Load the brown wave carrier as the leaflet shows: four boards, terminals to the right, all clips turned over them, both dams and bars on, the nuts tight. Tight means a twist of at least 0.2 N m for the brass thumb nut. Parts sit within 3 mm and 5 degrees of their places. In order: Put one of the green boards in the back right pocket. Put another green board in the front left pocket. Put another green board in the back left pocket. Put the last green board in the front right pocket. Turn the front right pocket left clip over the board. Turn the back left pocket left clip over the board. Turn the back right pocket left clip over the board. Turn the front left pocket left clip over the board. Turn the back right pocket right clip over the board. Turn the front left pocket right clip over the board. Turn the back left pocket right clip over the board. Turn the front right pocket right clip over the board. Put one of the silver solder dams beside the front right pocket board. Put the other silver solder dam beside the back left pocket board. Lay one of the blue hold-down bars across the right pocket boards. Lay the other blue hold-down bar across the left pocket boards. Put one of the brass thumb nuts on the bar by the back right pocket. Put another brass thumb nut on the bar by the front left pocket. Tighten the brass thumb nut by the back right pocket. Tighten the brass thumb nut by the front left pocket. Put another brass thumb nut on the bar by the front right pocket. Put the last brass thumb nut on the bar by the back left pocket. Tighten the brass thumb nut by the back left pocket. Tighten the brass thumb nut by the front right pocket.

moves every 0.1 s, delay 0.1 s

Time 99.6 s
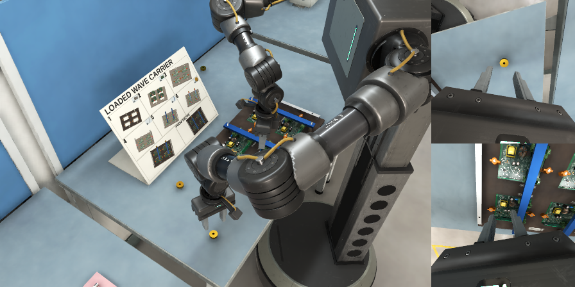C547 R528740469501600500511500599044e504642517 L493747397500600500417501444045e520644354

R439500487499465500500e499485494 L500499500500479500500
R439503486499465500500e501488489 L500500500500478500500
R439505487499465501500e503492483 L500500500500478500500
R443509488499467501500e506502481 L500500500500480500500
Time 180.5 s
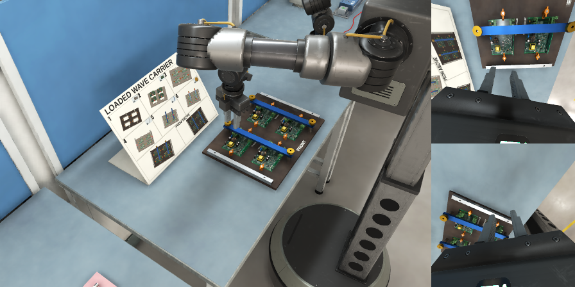C547 R587728550499600500600501509032e581633605 L508727480500600500565500424032e486623435

hold
L500500500
hold
hold
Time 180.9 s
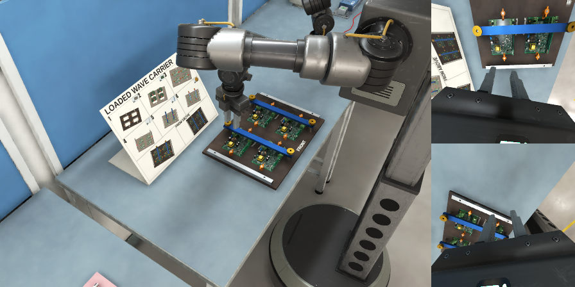C547 R587728550499600500600501509032e581633605 L508727480500600500565500424032e486623435

hold
hold
hold
hold
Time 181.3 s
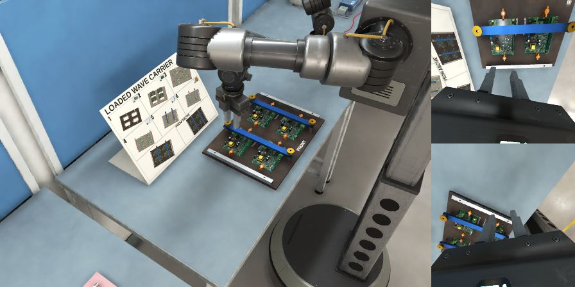C547 R587728550499600500600501509032e581633605 L508727480500600500565500424032e486623435

done
